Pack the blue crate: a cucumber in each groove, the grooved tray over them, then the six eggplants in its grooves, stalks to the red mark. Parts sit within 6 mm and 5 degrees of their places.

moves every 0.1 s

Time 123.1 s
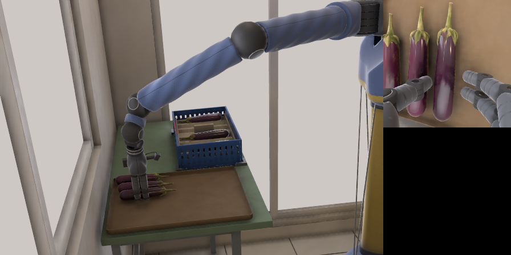C522 R435718628498598521516522404050t500463677i515536678m485535678e541583624

R502503506t500505499i500497500m500497500
R502499505t500507498i500494499m500495499
Rt500508498i500493499m500493499
Rt500507499i500494499m500494499
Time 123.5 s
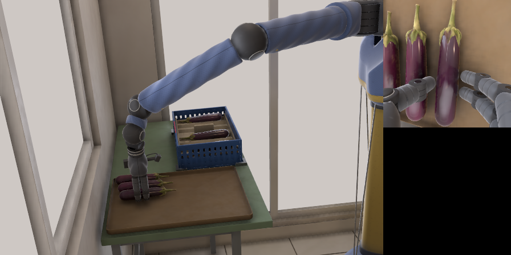C522 R435720630497598521516521404038t500470675i515531677m485531677e541583624

Rt500503500i500497500m500497500
R502498501t500503500i500497500m500497500
hold
Rt500505499i500495499m500494499
hold
Rt500506499
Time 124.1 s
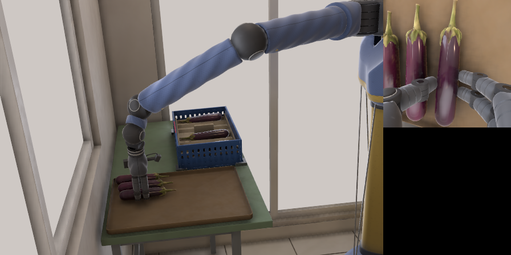C522 R435720630497598521516521404032t500473675i515527677m485528677e541583624

hold
R502496500m500495499
R502487499i500495499
R503475499m500494499
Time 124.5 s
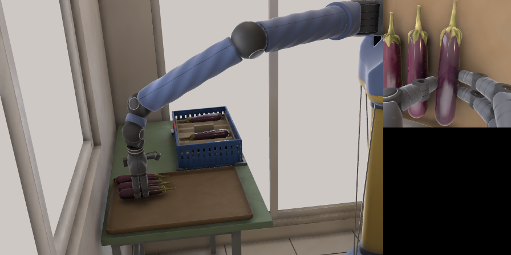C522 R435719630497598521516521404032t500473676i515527677m485528677e541582623

R505461501500497501500
R508453505500494502500
R513455513501487504500
R516461522501481507500e534490462
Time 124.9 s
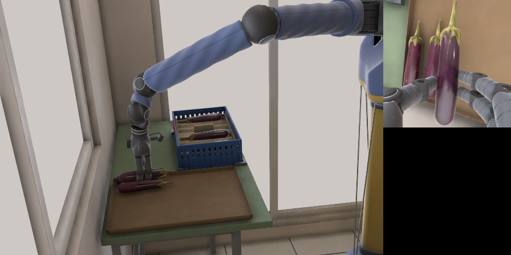C522 R437702632491598519525521406032t500473676i515527677m485527678e549568614

R520466530502475509500t500507498e541498457
R523470538503470511500e543505458
R525474543505467512500e538515464
R526478546506465512500
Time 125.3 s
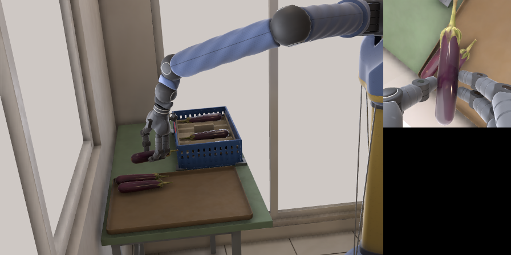C522 R446689647469594514558530424032t500473676i515527677m485528678e569568595

R526483546508464511500
R525487545510464510500
R523490543511465508500
R521492541511467506500
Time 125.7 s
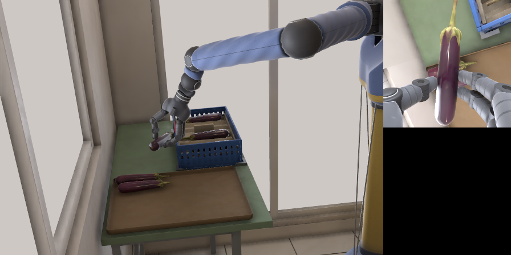C522 R457683667450586503583549474031t500473676i515527677m485528678e575577589

R520493539511468505500
R520494537510470503500
R519495535510471501500
R518495535510471500500e467516527
